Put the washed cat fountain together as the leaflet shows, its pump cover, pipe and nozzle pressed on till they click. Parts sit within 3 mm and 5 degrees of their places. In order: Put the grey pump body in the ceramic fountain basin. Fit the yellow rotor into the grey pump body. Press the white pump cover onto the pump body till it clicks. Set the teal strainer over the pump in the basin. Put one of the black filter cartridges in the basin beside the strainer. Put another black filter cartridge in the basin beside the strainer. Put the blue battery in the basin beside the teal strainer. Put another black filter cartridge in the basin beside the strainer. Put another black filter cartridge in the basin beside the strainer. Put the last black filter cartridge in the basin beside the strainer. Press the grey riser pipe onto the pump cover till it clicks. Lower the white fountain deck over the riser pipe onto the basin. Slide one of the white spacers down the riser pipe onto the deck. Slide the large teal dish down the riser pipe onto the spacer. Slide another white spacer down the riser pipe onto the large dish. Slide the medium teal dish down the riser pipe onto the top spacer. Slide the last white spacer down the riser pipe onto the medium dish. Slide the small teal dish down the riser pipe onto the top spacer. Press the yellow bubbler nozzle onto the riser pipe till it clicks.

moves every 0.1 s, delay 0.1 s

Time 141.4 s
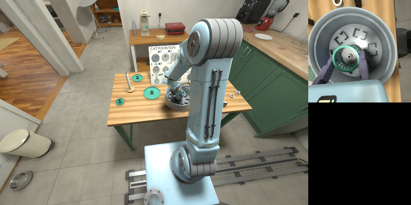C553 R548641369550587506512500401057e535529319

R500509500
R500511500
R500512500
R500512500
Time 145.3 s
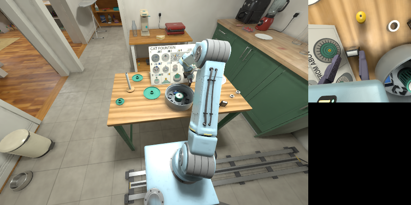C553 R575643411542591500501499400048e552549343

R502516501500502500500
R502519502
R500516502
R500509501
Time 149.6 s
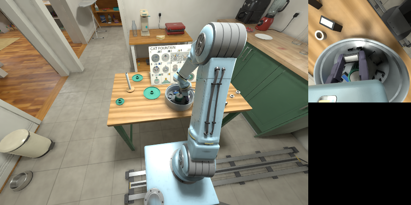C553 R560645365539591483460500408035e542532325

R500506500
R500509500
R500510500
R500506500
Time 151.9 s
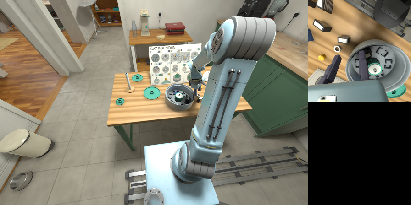C553 R573632367518596478425499434047e553529317

R518519504505516503500
R510524502502509502500
R503521501501504501500
R500514500
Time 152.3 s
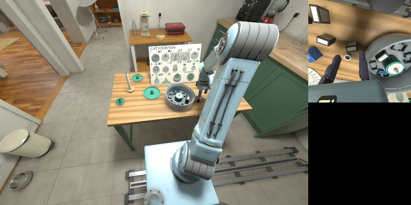C553 R580640368509598481413499451047e558533322

R500506500
hold
R500500500
hold
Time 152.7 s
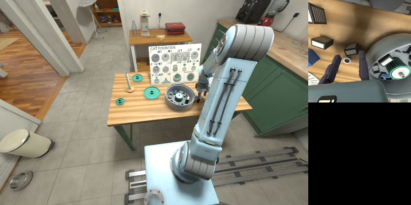C553 R580643368509598481413499452047e558533323

hold
hold
R502508500
R504516500
R503519500
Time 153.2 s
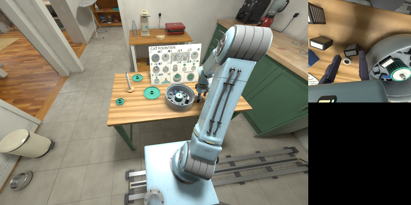C553 R581646368509598481413499451047e559535325

R502515500
R501509500
hold
hold
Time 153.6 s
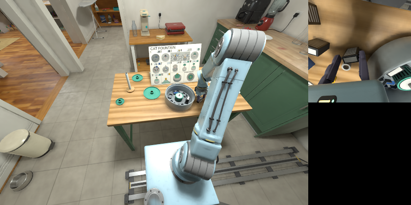C553 R581651368509598481413499452047e560537328

hold
R500500500500501500479
hold
hold
hold
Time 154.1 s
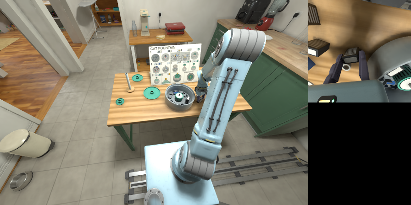C553 R581651368509598481412499452035e560537328

hold
hold
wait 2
R500490501
R500480504500502500500
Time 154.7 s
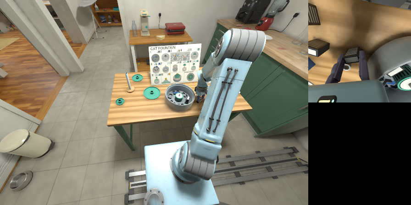C553 R581650368509598481412499452035e560536327

R501469517500509500500e500494494
R502464534500517500500e500501502
R503468548500525500500e500513516
R501476555500531500500e500523528
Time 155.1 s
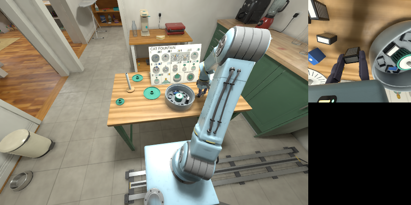C553 R582637379506598480405499470035e559537328

R496480552500535500500
R489480544500538500500
R477480524500539500500
R466482505500540500500
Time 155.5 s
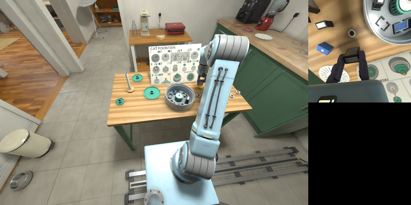C553 R579627399495598479403500523035e557545337

R459487486501538500500
R457496476500534500500
R465515477500527500500
R475533484500518500500
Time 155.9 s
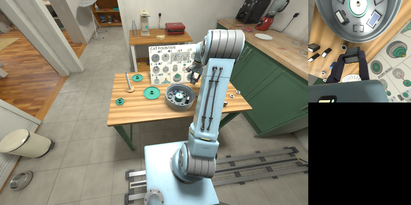C553 R560626392485598486432500573035e547536330

R487541491500510501500
R495538496500504500500
R499528499
R499518500500500500500
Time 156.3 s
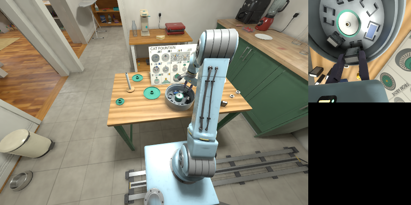C553 R556640389483598487439500579035e546540334

R500509499
hold
hold
hold
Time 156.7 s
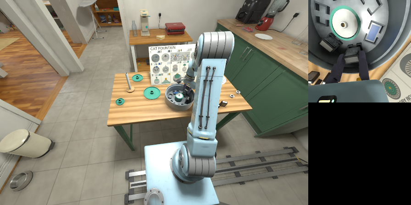C553 R556644389483598487439500579035e546541335

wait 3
R500501501500501500500
R499503502
R499504501
R499503500
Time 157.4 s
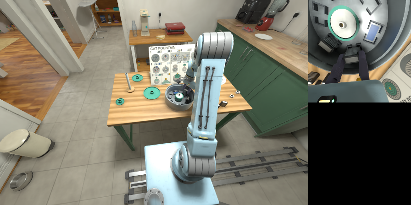C553 R556645389483598487440500580035e546541336

R500504500
R500506500
R500508500
R500509500
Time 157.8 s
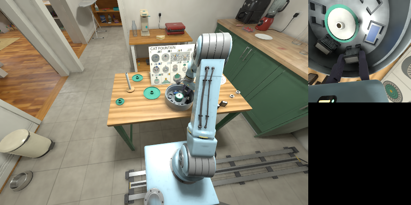C553 R556648389483598487440500580035e546542337

R500507500
hold
hold
R500501500500500500510
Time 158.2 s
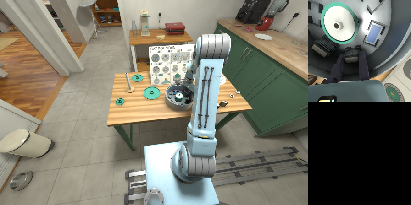C553 R556649390483598487440500580035e546543338

R500501500500500500508
hold
hold
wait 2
R500493501
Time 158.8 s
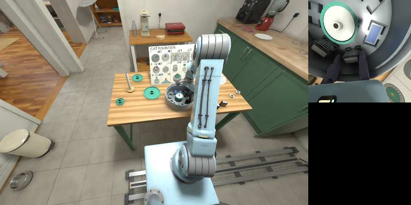C553 R556649389483598487440500580043e546543338

R499483502
R499469501
R502460501
R513462502
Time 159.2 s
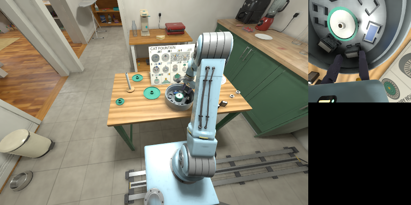C553 R556637390483598488440500580043e545538332

R527472504500500500514
R543486505499499500500
R555496507
R559506508500499500500
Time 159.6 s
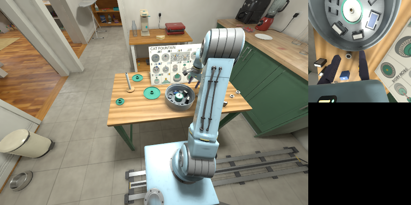C553 R570629392483598487439500579057e553539333

R559511508
R558513508500499500500
R556513508
R550513506500499500500
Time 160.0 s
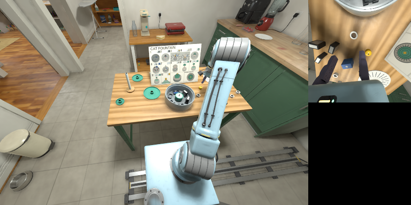C553 R596633395483598487438500579057e568550339

R544514505
R531514504
R520514503
R510513502
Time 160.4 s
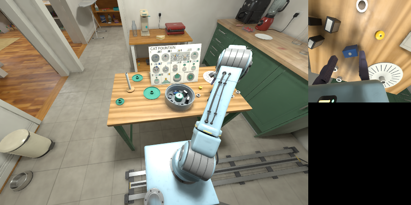C553 R613639397483598486437500578057e577559343

R503512501
R499507500
hold
hold
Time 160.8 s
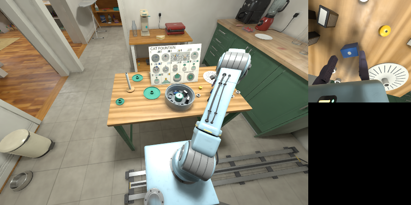C553 R615644398483598487438500578057e578561344

hold
hold
R502508499500499500500
R503517497
R503520498
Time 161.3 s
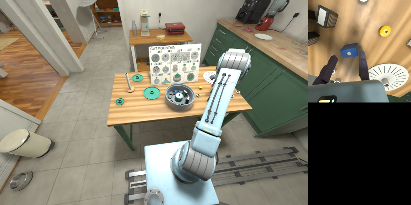C553 R615647397483598486437500578057e579562344

R501515499
R500509499
hold
hold
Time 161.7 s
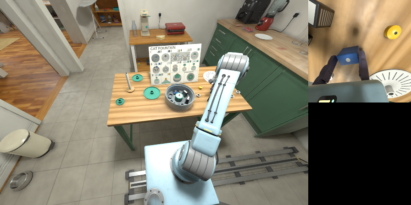C553 R615652397483598487437500578057e579564345

R500500500500500500479
hold
hold
hold
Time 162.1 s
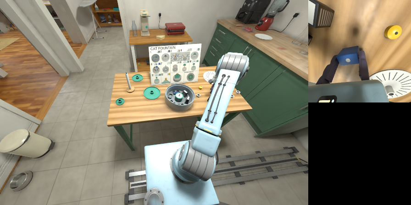C553 R615652397483598487437500578046e579564345

hold
hold
hold
hold
R500492500
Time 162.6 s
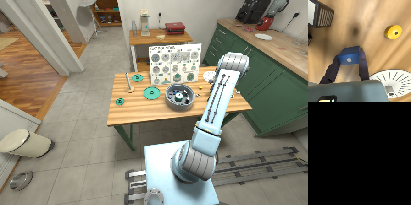C553 R615651396483598487437500578045e579564345

R497483500500498500500
R484473499500494500500
R469468498500490500500
R457469497500485499500
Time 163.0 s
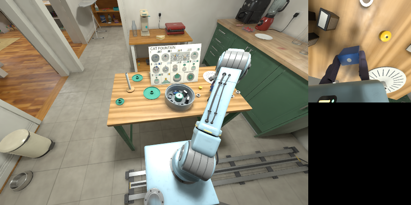C553 R609641396484598486431499572045e574556342

R450474497500481500500
R445478497499480500500
R443481496499480500500
R442483496500479500500
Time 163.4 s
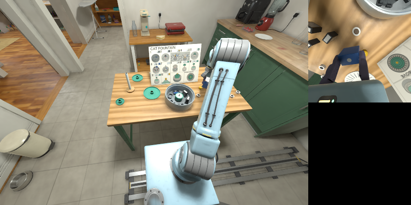C553 R585631395490598482413500549045e560544336

R442484496500478500500
R443487496500479500500
R443490496499479500500
R444497496499479500500
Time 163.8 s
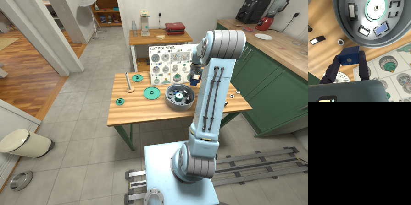C553 R559625393496598479402500518045e548538331

R447506496500480501500
R458521496500484501500
R469532498500488500500
R483535500500494500500
